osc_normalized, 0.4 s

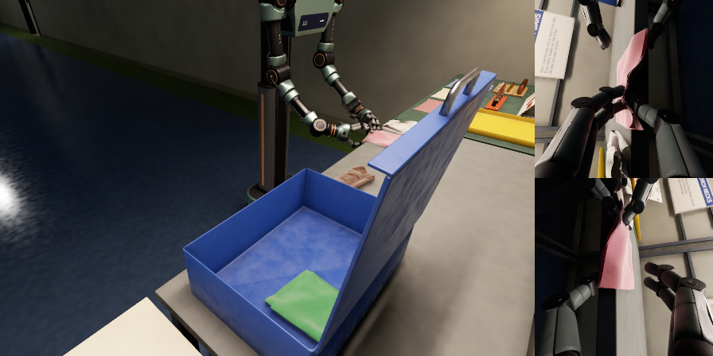R 510 -55 833, 76 63 -17, 21 1 98, 56, tips 0 -37 146, 12 36 147, -12 36 147. L 502 50 836, 82 -55 -17, -20 -1 -98, 0, tips 0 9 146, 12 -5 147, -12 -4 148. Base. Camera 1071 -1370 1458, -57 63 -54, 74 67 0

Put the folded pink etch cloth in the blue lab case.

[-0.006, 0.001, 0.062, 0.000, 0.000, 0.000, 0.10, 0.000, 0.000, 0.000, 0.000, 0.000, 0.000, 0.000, 0.000, 0.000, 0.000, 0.000, 0.000, 0.000, 0.000, 0.000, 1.00, 0.000, 0.000, 0.000, 0.000, 0.000, 0.000, 0.000, 0.000, 0.000, 0.000, 0.000, 0.000]
